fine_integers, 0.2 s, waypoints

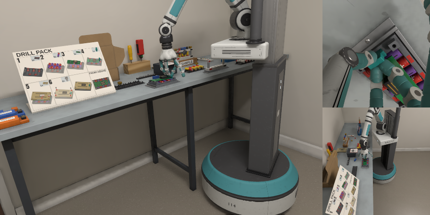R 398 261 865, -4 -3 -100, 41 91 -4, 7, tips 0 -12 146, 90 -29 145, 7 8 147, -7 10 146, -89 -29 145. Base. Camera -376 1472 1183, 54 -77 -34, -83 -55 -8
39794,26096,86467,-6581,-30384,546,693,0,-1196,14644,8993,-2901,14454,662,843,14691,-665,965,14618,-8931,-2932,14532,0,0,0

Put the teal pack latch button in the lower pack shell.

39820,26083,86475,-6582,-30398,562,786,0,-1241,14627,8956,-2898,14470,650,935,14693,-651,1051,14599,-8921,-2935,14539,5,-2,1
